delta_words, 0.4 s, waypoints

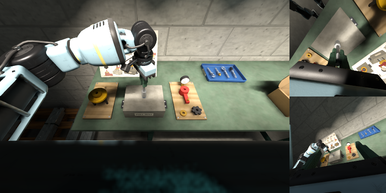R 353 39 -22, -18 22 96, 93 35 10, 110. L -5 353 344, 0 100 0, -50 0 87, 11. Base. Head 0 53. Camera 540, 0 80 60, 100 0 0

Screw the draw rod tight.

R right 0 L up 4 tipaway 0 open 15 B500500500 E500499
